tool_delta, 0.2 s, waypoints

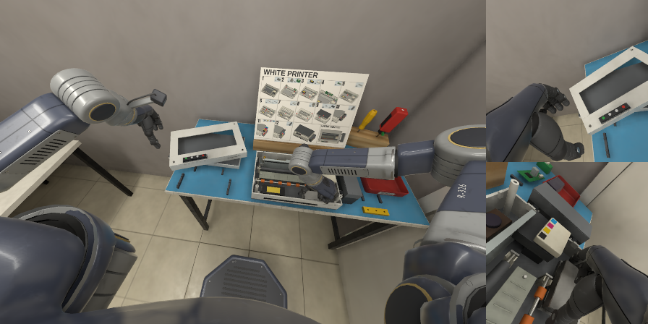R 290 591 281, 0 100 -5, 99 0 -14, 72, tips 15 -12 123, 15 105 124, 7 43 74, -10 40 65, -22 40 58. L -271 360 379, 4 100 4, 24 2 -97, 68, tips 15 -5 124, 21 -88 126, 3 -88 126, -12 -88 122, -27 -90 109. Base. Camera 1432, 0 80 60, 100 0 0

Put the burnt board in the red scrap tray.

R500500500500500500499t500500501i500500500m500500499r500500501l501499502 L500500500500500500501t500500500i500500500m500500500r500500500l500499500 B500500500
